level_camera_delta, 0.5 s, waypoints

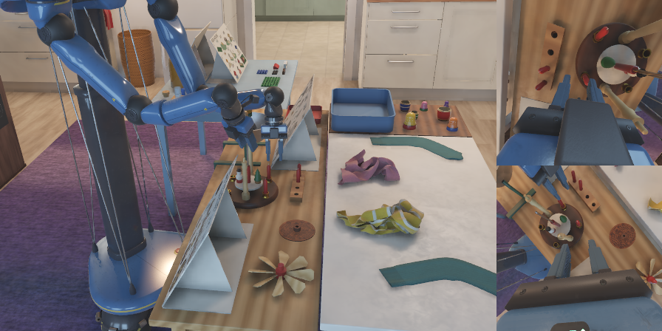R -28 730 1500, 27 90 34, 78 0 -63, 35. L 64 873 1681, -1 96 -27, -100 0 3, 34. Base. Camera 999, -2 47 88, 100 4 0

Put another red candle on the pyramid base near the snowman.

R501500500500500500500 L588514494514455501500 B500500500
